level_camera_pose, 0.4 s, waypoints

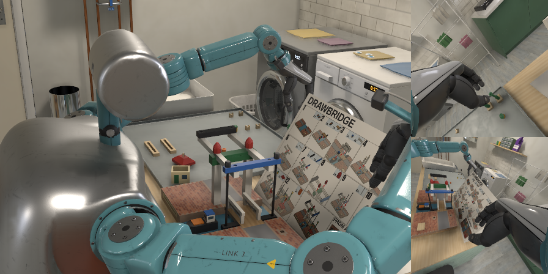R 287 380 745, -35 93 15, 39 0 92, 32, tips 15 23 124, 21 70 125, 4 70 125. L 267 493 1378, -2 100 -5, -94 -4 -34, 25, tips 15 -27 124, 21 -67 125, 4 -67 125. Base. Camera 673, 0 39 92, 100 -1 0
R572595436465593515539500592032t500500500i500500500m500500500 L567623595498600495406496466025t500500500i500500500m500500500 B500500500

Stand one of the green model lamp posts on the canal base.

Ri500499500 L572636599500600499409499460025
